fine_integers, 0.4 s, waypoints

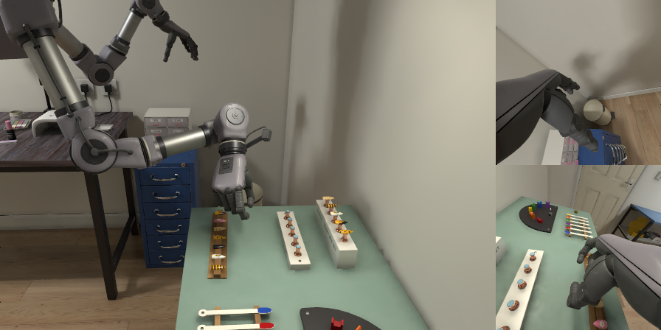R 395 -530 881, 22 -23 -95, -72 -69 0, 24, tips 15 19 109, 23 72 110, 5 43 74, -11 40 66, -27 38 59. L 523 215 1115, 0 0 -100, -100 0 0, 96, tips 15 12 123, 26 -105 124, 5 -106 125, -16 -106 122, -40 -102 103. Base. Camera 36 -1140 1331, 46 78 -42, 87 -50 2
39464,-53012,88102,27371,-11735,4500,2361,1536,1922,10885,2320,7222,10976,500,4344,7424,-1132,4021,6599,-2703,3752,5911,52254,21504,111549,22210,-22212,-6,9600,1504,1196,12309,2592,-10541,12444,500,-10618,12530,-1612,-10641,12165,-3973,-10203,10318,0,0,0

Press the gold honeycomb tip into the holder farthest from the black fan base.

37728,-50831,87742,28740,-9513,3186,919,1535,2707,10837,2213,6267,10918,500,4345,7435,-1134,4021,6609,-2724,3723,5888,52255,21496,111544,22209,-22216,-8,9600,1500,1195,12310,2592,-10540,12445,500,-10616,12531,-1612,-10642,12165,-3972,-10202,10318,-1,-7,-1
